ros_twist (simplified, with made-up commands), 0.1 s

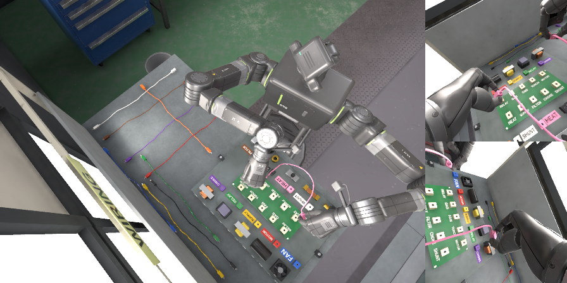R 482 7 254, 8 -19 -98, 90 44 -1, 1, tips 16 35 124, 16 58 125, 7 45 63, -10 43 56, -22 42 51. L 482 234 222, -10 -27 -96, -94 34 0, 1, tips 15 -36 124, 17 -58 125, 6 -45 63, -10 -43 56, -22 -42 51. Base. Camera 701 1 1169, -27 -20 -94, -56 83 -1

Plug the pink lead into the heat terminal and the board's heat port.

right_twist: {linear: {x: -0.012, y: 0.017, z: -0.007}, angular: {x: 0.06, y: 0.04, z: 0.00}}
right_gripper: {position: 0.000}
right_thumb: {thumb_x: 0.000, thumb_y: 0.000, thumb_z: 0.000}
right_index: {index_x: 0.000, index_y: 0.000, index_z: 0.000}
right_middle: {middle_x: 0.000, middle_y: 0.000, middle_z: 0.000}
right_ring: {ring_x: 0.000, ring_y: 0.000, ring_z: 0.000}
right_little: {little_x: 0.000, little_y: 0.000, little_z: 0.000}
left_twist: {linear: {x: -0.004, y: 0.002, z: -0.003}, angular: {x: -0.07, y: 0.02, z: -0.04}}
left_gripper: {position: 0.001}
left_thumb: {thumb_x: 0.000, thumb_y: 0.000, thumb_z: 0.000}
left_index: {index_x: 0.000, index_y: 0.000, index_z: 0.000}
left_middle: {middle_x: 0.000, middle_y: 0.000, middle_z: 0.000}
left_ring: {ring_x: 0.000, ring_y: 0.000, ring_z: 0.000}
left_little: {little_x: 0.000, little_y: 0.000, little_z: 0.000}
cmd_vel: {linear: {x: 0.000, y: 0.000}, angular: {z: 0.00}}
